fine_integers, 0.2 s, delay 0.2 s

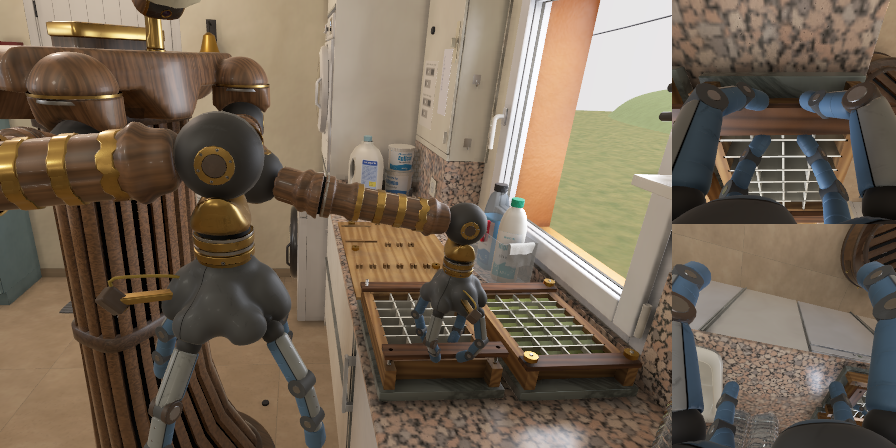R 615 -469 323, 0 0 -100, 0 100 0, 195, tips 0 -110 179, 109 0 179, 0 109 179, -109 0 179. L 763 40 125, -1 0 -100, -23 -97 0, 57, tips 0 38 179, 38 1 178, -1 -39 178, -38 -1 178. Base. Camera 895 -788 697, -41 84 -35, 89 45 4
61533,-46925,32311,-11,-31401,-16,19540,0,-10960,17892,10938,2,17899,1,10940,17898,-10941,2,17898,76278,4031,12516,31182,-3669,-164,5729,0,3813,17868,3767,63,17783,-72,-3877,17786,-3845,-93,17811,0,0,0

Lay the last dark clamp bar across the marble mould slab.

61507,-46918,32321,-12,-31412,-1,19540,0,-10956,17894,10936,2,17900,1,10936,17900,-10936,2,17900,76238,4073,11795,31183,-3665,-167,4224,0,3369,17713,3156,-348,17578,395,-3283,17590,-3148,480,17606,-1,-3,-2
